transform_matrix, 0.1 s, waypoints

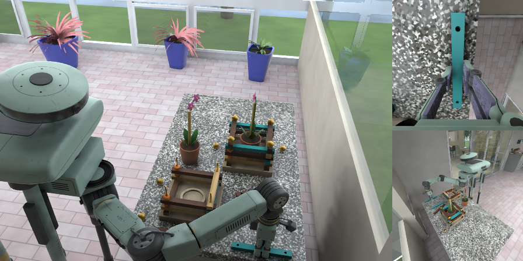R 783 -61 20, 0 0 -100, -2 -100 0, 19. Base. Camera 688 -748 967, -14 80 -59, 99 17 0
matrix: 1.000 -0.019 -0.004 0.783 -0.019 -1.000 -0.002 -0.061 -0.003 0.002 -1.000 0.020; gripper: 0.019
base: 0.000 0.000 0.000

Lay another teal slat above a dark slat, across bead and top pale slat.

matrix: 1.000 -0.015 -0.003 0.783 -0.015 -1.000 0.002 -0.061 -0.003 -0.002 -1.000 0.038; gripper: 0.000
